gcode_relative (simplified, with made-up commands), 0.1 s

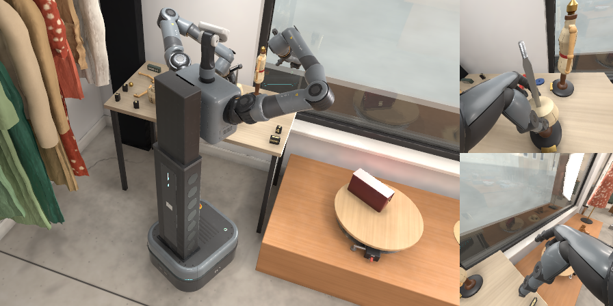R 483 -115 473, 33 38 -86, 77 -64 1, 67, tips 17 -10 123, 29 103 124, 6 44 75, -13 40 67. L 461 188 206, 31 -31 -90, -61 -79 5, 33, tips 16 -10 124, 26 -75 125, 6 -45 63, -14 -43 57. Base. Camera -967 -1007 1428, 57 47 -68, 69 -72 8

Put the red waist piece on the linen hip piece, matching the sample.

T1 G91 G1 X0.0 Y0.0 Z0.0 A0.0 B0.0 C0.0 S66.8
T2 G91 G1 X0.0 Y0.0 Z0.0 A0.0 B0.0 C0.0 S46.5
T2 M100 (thumb) 0.0 1.4 0.0
T2 M100 (index) 0.0 -3.2 0.0
T2 M100 (middle) 0.0 0.0 2.2
T2 M100 (ring) 0.0 0.1 2.1
